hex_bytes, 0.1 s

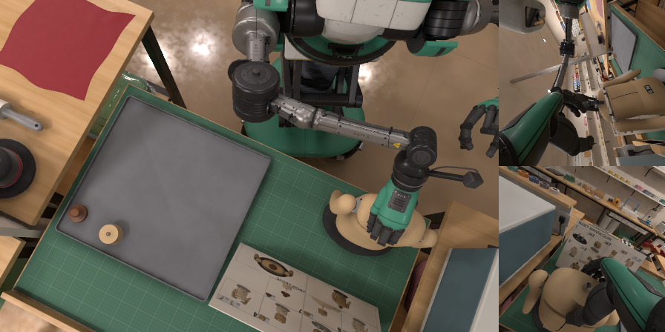R 322 898 63, 21 97 -9, -42 1 -91, 80, tips 15 0 125, 21 94 125, 4 95 125, -13 95 122, -27 91 109. L 500 854 216, -29 28 -92, 94 26 -21, 46, tips 15 -17 125, 24 -77 126, 6 -78 125, -10 -40 66, -21 -39 60. Base. Camera 1187, 0 98 20, 100 0 0

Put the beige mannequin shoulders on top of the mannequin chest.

7EF7FD83C800800800525800800800800800800800800800800800800800800800800800800800800800854800800800800800800800800800800800800800800800800800800
